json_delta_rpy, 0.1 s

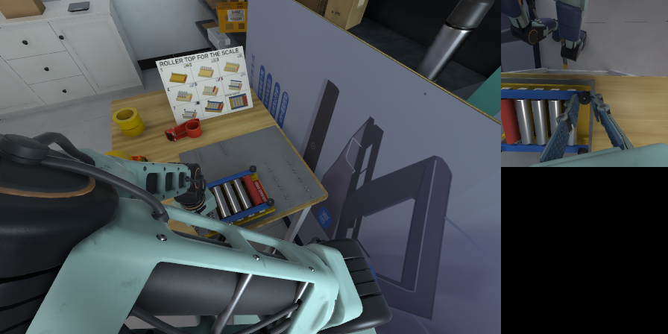R 249 263 83, 0 0 -100, -59 81 0, 26. Camera -6 131 734, 59 -3 -80, -6 -100 0

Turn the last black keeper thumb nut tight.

{"arm": {"position": {"x": 0.2, "y": -0.1, "z": 0.0}, "rotation": {"roll": 0.0, "pitch": 0.0, "yaw": -0.2}, "grip": 0.27}}
